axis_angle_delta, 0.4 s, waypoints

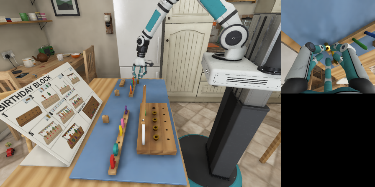R 595 -74 72, 14 10 -98, 94 29 17, 31, tips 0 -24 147, 23 -7 147, 13 19 147, -14 19 147, -22 -7 147. Base. Camera 311 825 473, 25 -83 -51, -96 -27 -2

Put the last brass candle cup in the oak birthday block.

position: 0.0 0.0 -3.3; gripper: 3.2; thumb: 0.0 0.0 0.0; index: 0.0 -0.1 0.0; middle: 0.0 0.0 0.0; ring: 0.0 0.0 0.0; little: 0.0 -0.1 0.0
